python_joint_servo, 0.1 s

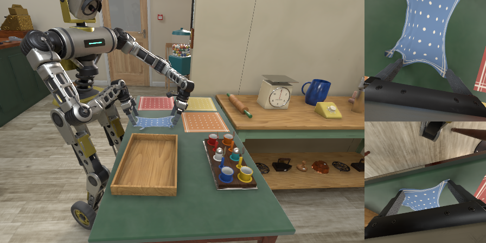R joints 31 3 -92 109 12 -94 65, 226 104 16, 31 19 -93, -53 85 0, 109. L joints 44 40 -58 80 76 -91 -114, 412 224 16, -28 -20 -94, -57 82 0, 109. Torso joints 428. Base. Camera 909 -699 543, -38 80 -46, 89 45 4
right.servo_j([0.536, 0.054, -1.609, 1.897, 0.201, -1.635, 1.141])
right.gripper.move(0.109)
left.servo_j([0.760, 0.701, -1.006, 1.395, 1.319, -1.591, -1.994])
left.gripper.move(0.109)
torso.move(0.428)
base.move(0.000, 0.000, 0.000)

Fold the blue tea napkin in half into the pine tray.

right.servo_j([0.525, 0.048, -1.608, 1.866, 0.215, -1.628, 1.149])
right.gripper.move(0.110)
left.servo_j([0.748, 0.697, -1.013, 1.388, 1.306, -1.574, -1.995])
left.gripper.move(0.110)
torso.move(0.426)
